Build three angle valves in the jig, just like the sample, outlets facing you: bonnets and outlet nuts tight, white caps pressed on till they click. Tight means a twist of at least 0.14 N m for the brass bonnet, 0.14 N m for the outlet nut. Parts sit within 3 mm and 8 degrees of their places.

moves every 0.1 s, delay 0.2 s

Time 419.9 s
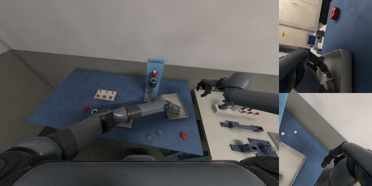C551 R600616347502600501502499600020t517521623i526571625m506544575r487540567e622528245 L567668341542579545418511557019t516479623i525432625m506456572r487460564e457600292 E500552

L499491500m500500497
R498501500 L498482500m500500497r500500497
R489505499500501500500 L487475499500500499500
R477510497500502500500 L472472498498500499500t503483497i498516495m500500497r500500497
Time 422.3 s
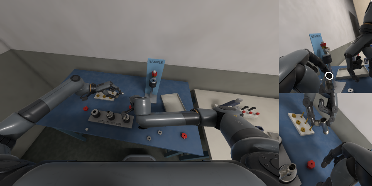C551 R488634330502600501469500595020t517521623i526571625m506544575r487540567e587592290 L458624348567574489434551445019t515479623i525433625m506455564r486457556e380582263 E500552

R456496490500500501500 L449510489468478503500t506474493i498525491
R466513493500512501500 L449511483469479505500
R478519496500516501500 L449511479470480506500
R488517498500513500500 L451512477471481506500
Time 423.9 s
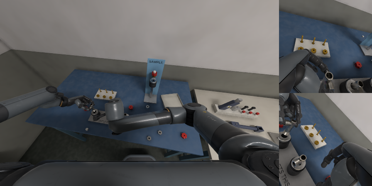C551 R463635325502600501475500597020t517521623i526571625m506544575r487540567e558596298 L412641334573562470491465407018t516479623i525432625m506455564r486457556e370555252 E500552

L501505499
L501504500
L500503501
L499502500502500500500
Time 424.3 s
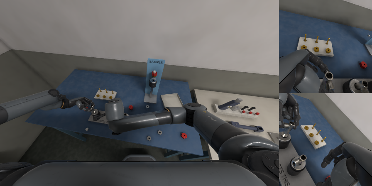C551 R463635325502600501475500597020t517521623i526571625m506544575r487540567e558596298 L412644334571565473497465406018t516479623i525432625m506455564r486457556e370553251 E500552

L499502498505500499500e500499499
L500502496507500498500
L500501495508500499500
hold
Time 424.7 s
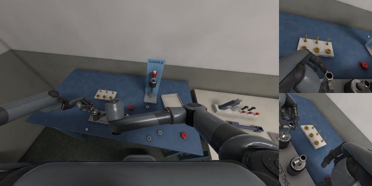C551 R463635325502600501475500597020t517521623i526571625m506544575r487540567e559596297 L412645333572565476496470405018t516479623i525432625m506455564r486457556e370554251 E500552

hold
L500500500500500499500
R500500500
L500500500500500500500
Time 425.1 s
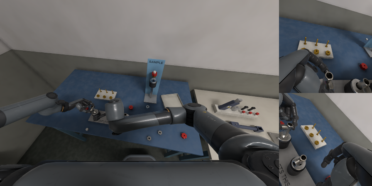C551 R463635325502600501475500597020t517521623i526571625m506544575r487540567e559596298 L412645333572566480496475403018t516479623i525432625m506455564r486457556e369554249 E500552

hold
hold
L500501499502500501500
L500503499503499502500
L500503499
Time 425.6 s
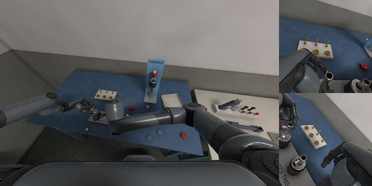C551 R463635325502600501475500597020t517521623i526571625m506544575r487540567e558596298 L412646333573566480496475403018t516479623i525432625m506455564r486457556e369554249 E500552

L501502500
L500502500502500500500
L500502499503500500500
L500503498504500499500
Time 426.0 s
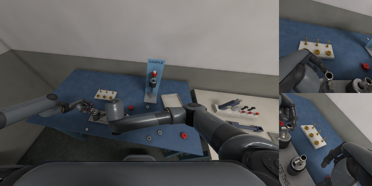C551 R462635325502600501475500597020t517521623i526571625m506544575r487540567e558596298 L412647333572568483497478402018t516479623i525432625m506455564r486457556e369555248 E500552

L500503497505500499500
L499501498504500499500
hold
hold
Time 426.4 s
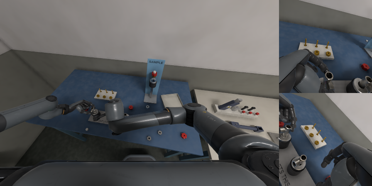C551 R462635325502600501475500597020t517521623i526571625m506544575r487540567e558596297 L412648332572568487497484401019t516479623i525432625m506455564r486457556e369556246 E500552

L500503500500501500500e500506496
L500506499501502500500t505475494e501513496
L499507499501502499500e501512495
L499505499501502499500e501509497
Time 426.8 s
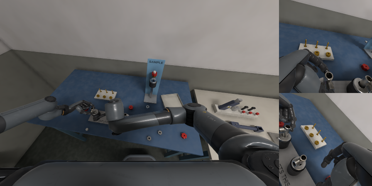C551 R462635325502600501475500597020t517521623i526571625m506544575r487540567e558596298 L412648332572568487496485401019t516479623i525432625m506455564r486457556e369558245 E500552

Le501507498
hold
Lt504476494i498523492
hold
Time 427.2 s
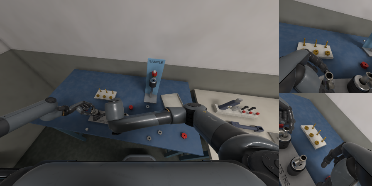C551 R463635325502600501475500597020t517521623i526571625m506544575r487540567e558596298 L412650331573567486493487401019t516479623i525433625m506455564r486457556e370562244 E500552

Lt503482496i498518494
Lt501494499i499506499
L499500500t500501500i500499500
Lt500501500i500499500
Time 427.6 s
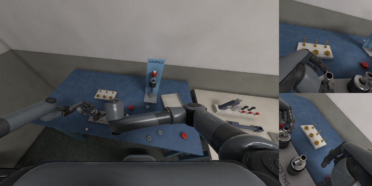C551 R462635325502600501475500597020t517521623i526571625m506544575r487540567e558596298 L412651331573567486493487401019t516479623i525432625m506455564r486457556e370563244 E500552

L499499500t500502500i500499500
L496496501t500502500i500498500
L492492502t501505500i501494500m500500502r500501502
L488488502t501509500i501488500m500501505r500501505
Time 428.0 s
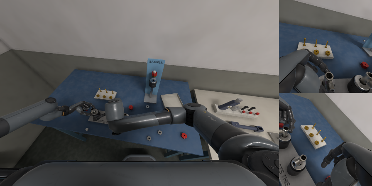C551 R462635325502600501475500597020t517521623i526571625m506544575r487540567e558596298 L411650331573567486493487401023t516482624i526430625m506455564r486457556e370562244 E500552

L484485503t501507500m500500506r500502508e499495495
L485486503t500503500i500494500m500500506e499496495
Re500498501 L488489502m500500506r500501505e500497497
L493494501r500500503
